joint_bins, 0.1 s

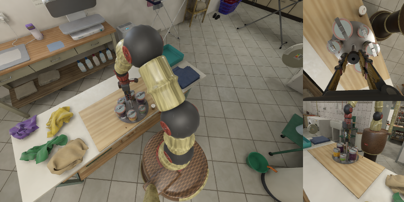R joints 2 15 30 98 0 37 -70, 563 -18 222, 0 0 -100, -93 38 0, 36. Torso joints 330. Camera 33 151 1007, 42 -31 -85, -59 -80 0

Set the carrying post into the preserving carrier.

128 130 129 127 128 127 128 52 128
